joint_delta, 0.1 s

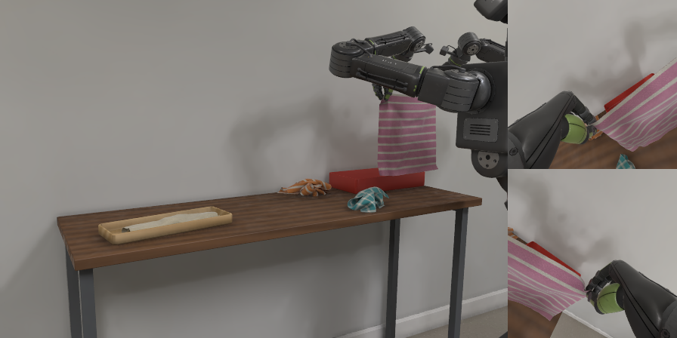R joints 107 49 -74 122 75 -96 70, 446 -164 362, 8 0 -100, 100 0 8, 0, tips 15 46 121, 21 56 125, 5 52 123, -13 52 122, -28 53 109. L joints 109 36 -76 120 74 -99 81, 440 89 365, 9 -1 -100, -100 -1 -9, 0, tips 8 -42 123, 18 -46 124, 5 -53 128, -13 -47 122, -28 -49 110. Torso joints 404. Base. Camera -851 1285 376, 88 -45 -16, -46 -89 0

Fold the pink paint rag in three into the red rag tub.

R490494494476478515486500t502513494i499489496m500498499r500500500l500500500 L493494494470482513476500t510476490i502511495m500511494r500500500l500500500 B500500500
